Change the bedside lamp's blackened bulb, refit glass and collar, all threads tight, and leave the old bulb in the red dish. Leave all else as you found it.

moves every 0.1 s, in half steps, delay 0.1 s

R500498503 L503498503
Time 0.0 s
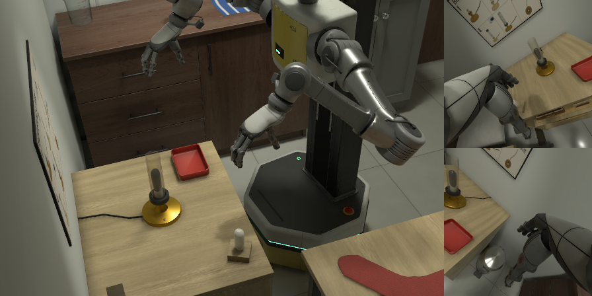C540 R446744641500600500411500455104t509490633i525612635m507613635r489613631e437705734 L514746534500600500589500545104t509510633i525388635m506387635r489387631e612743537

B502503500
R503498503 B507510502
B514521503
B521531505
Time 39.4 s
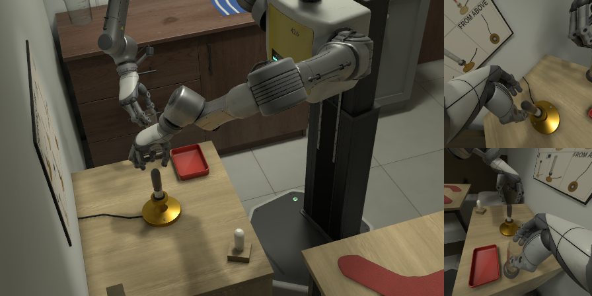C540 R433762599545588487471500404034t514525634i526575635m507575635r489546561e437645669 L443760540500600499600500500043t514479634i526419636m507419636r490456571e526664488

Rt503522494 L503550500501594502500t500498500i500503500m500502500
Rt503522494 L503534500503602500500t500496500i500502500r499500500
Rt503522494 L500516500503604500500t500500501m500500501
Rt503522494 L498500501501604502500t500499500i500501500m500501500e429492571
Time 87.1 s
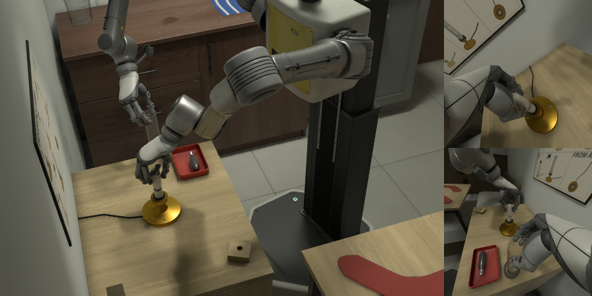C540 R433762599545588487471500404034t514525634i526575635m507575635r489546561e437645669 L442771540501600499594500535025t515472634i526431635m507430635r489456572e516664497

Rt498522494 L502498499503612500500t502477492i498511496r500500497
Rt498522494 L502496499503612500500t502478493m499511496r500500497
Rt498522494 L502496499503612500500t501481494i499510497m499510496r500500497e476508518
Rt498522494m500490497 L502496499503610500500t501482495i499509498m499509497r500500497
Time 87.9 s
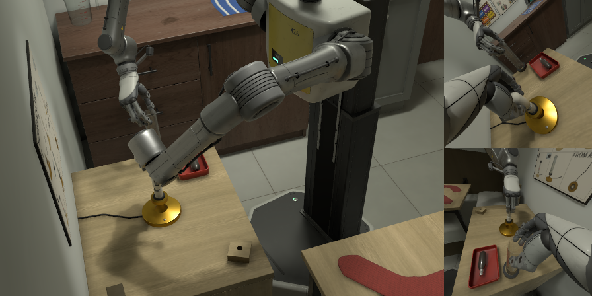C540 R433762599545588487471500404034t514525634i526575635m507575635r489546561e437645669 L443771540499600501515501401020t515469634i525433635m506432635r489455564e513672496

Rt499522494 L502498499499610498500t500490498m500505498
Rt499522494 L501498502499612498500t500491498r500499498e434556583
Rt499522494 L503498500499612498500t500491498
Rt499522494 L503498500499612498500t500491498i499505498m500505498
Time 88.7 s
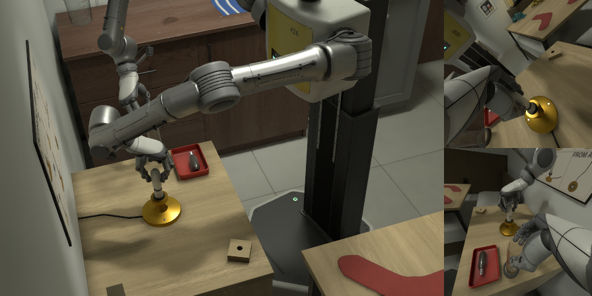C540 R433762599545588487471500404034t514525634i526575635m507575635r489546561e437645669 L443771539499600501402499483021t515469634i525432635m507432635r489454560e491685525

Rt499522494 L503498500498568501500t500500501i499500500m500499500
Rt499522494 L504496499500538500500t500501500i499499500
Rt499522494 L504498499i500499500m500499500
Rt499522494 Lt500501499i500499500m500499500
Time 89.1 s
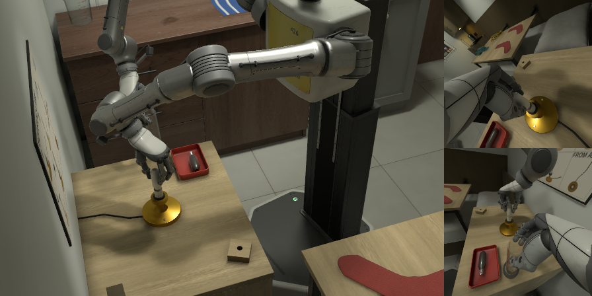C540 R433762599545588487471500404034t514525634i526575635m507575635r489546561e437645669 L443771539500600501409500542023t515470635i525431635m507431635r489454560e490678531

Rt499522494 Lt500502500i500497500m500497500
Rt499522494 L504498502498500501500t499506500i500493500m500493500r500501503
Rt499522494 Lt499505500i500493500m500493500r500501506
Rt499522494 Lr500501507
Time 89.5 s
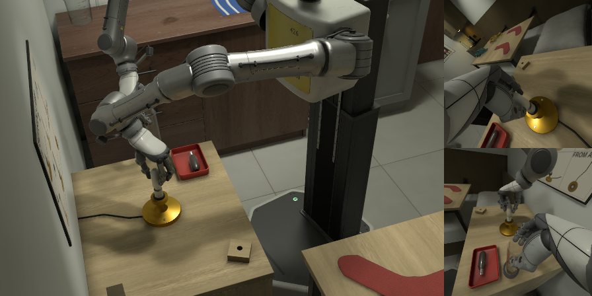C540 R433762599545588487471500404034t514525634i526575635m507575635r489546561e437645669 L443772539500600500410500544030t515473634i525427635m507427635r489454560e490678531

Rt499522494 L503498497500496500500r500501506
Rt499522494 L503498497500476500500r500501505
Rt499522494 L504498499500448500500r500501504
Rt499522494 L503498500500420500500
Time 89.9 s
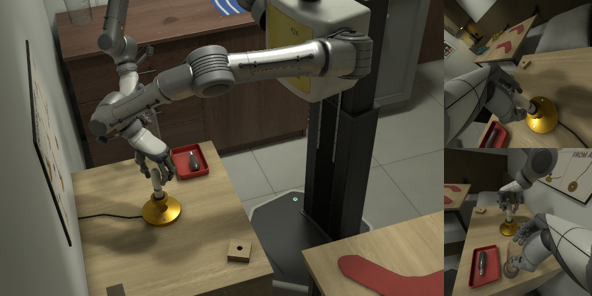C540 R433762599545588487471500404034t514525634i526575635m507575635r489546561e437645669 L443771539500600500407500537038t514477634i525423635m507422635r489456568e490680531

Rt499522494 L503498497501402502500
Rt499522494 L505500496501392502500
Rt499522494 L506500498500390500500e532520435
Rt499522494m499489496 L504498499500390500500
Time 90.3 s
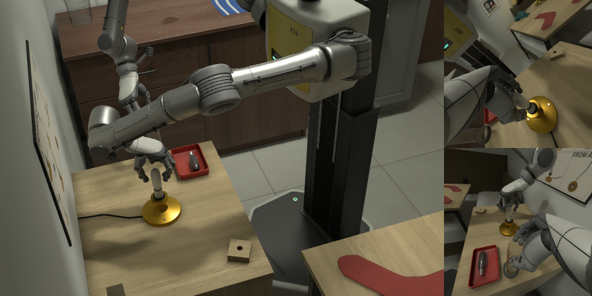C540 R433762599545588487471500404034t514525634i526575635m507575635r489546561e437645669 L442771539500600500405500469038t514477634i525423635m507422635r489456571e493687521

Rt499522494 L503496500501390502500
Rt499522494 L506498501503390503500
Rt499522494 L504498499503388503500e568478416
Rt499522494 L504496499501390502500
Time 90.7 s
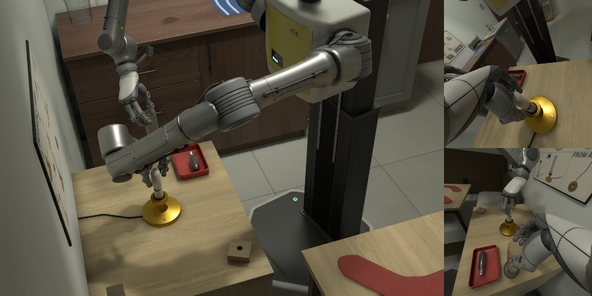C540 R433762599545588487471500404034t514525634i526575635m507575635r489546561e437645670 L443772539500600499458499409038t514477634i525423635m507422635r489456571e504685503

Rt499522494 L504496499501390502500
Rt499522494 L504498502503388503500
Rt499522494 L504498502501388504500
Rt499522494 L504496502500390503500
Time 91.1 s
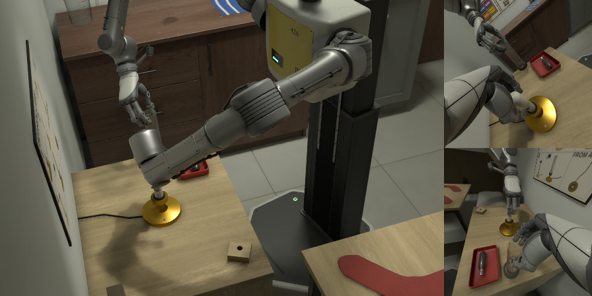C540 R433762599545588487471500404034t514525634i526575635m507575635r489546561e437645670 L443772539501600499539499408038t514477634i525423635m507422635r489456571e519676490

Rt499522494 L503496503501390502500
Rt499522494 L501498504498390501500
Rt499522494 L501496502498390501500t500499500i500501500m500501500e455434574
Rt499522494 L502496499497390503500t500498500e459468560
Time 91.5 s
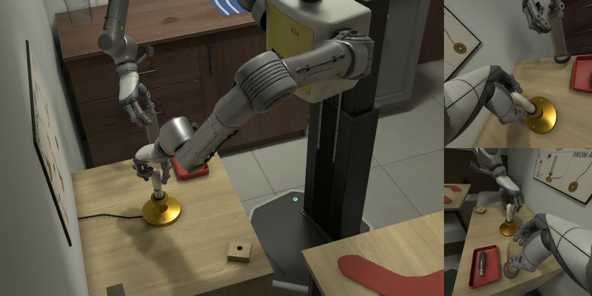C540 R434762599545588487471500404034t514525634i526575635m507575635r489546561e437645669 L442772540501600501594500467038t514477634i525423635m507422635r489456571e518660496

Rt499522494 L505500496496388501500t500492499i500504499m500504499r500500499e461510537
Rt499522494 L507500496494390499500t500498500i500502500m500502500r500500501e461544519
Rt499522494 L510500500496394498500t501496500i500504500m500505500e457550523
Rt499522494 L508500501496424498500t500502501r500500501e462534529
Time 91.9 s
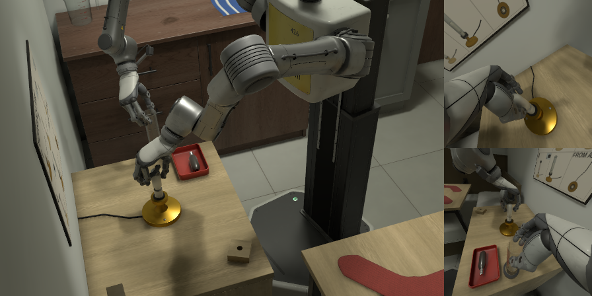C540 R433762599545588487471500404034t514525634i526575635m507575635r489546561e437645669 L442771539499600501588500548032t515473634i525426635m507425635r489456571e511660503

Rt499522494 L505500503496462498500t500502500i500504500m500505500
Rt499522494 L505498503496496498500i500504500m500504500
Rt499522494 L506496501497522500500t501492498i500502499m500502499r500500499
Rt499522494 L503498497500558500500t502482496i499505498m500505497r500500497e531502462
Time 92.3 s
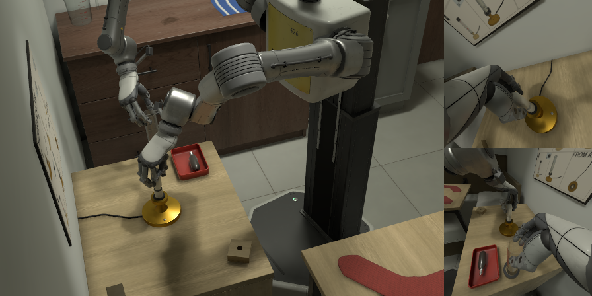C540 R433762599545588487471500404034t514525634i526575635m507575635r489546561e437645669 L443772539500600501565499576029t514474634i525429635m507429635r489456572e507664507

Rt499522494 L503500497501592502500t503473493i499510497m500510496r500500497e549502444
Rt499522494 L504498499501608502500t502475492i499511497m500511496r500500497
Rt499522494 L502498499501612502500t502475492r500500497
Rt499522494 L502498499501612502500t502476491i498512496m499512495r500500497
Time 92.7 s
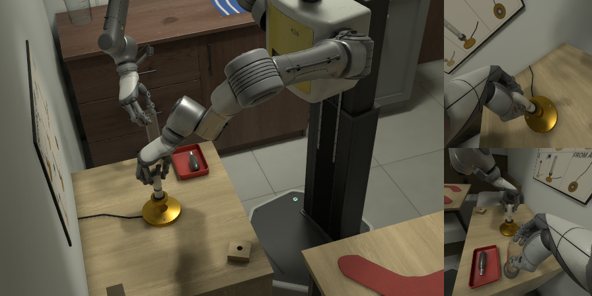C540 R434762599545588487471500404034t514525634i526575635m507575635r489546561e437645669 L443772540500600499594500535020t516468633i525431634m507431634r489456569e516664497

Rt499522494 L502498499501612502500t502476492i498510497m499511496r500500497
Rt499522494 L500498500503612500500t502479493m500510496r500500497
Rt499522494 L502498499503612500500t501480494i499509498m500509497r500499497e477508516
Rt499522494 L500498500501612502500t501481494i499508498m500508497r500499497
